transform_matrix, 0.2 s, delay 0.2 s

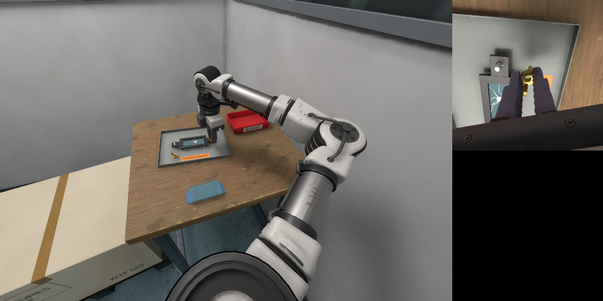R 742 93 56, 1 0 -100, -83 -55 -1, 14. Base. Head 4 45. Camera 251 6 487, 70 5 -71, 7 -100 0
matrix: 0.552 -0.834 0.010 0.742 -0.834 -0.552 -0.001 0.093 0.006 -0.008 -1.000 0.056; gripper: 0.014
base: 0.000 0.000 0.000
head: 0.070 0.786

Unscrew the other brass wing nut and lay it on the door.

matrix: 0.277 -0.961 0.006 0.726 -0.961 -0.277 -0.002 0.089 0.004 -0.006 -1.000 0.026; gripper: 0.000
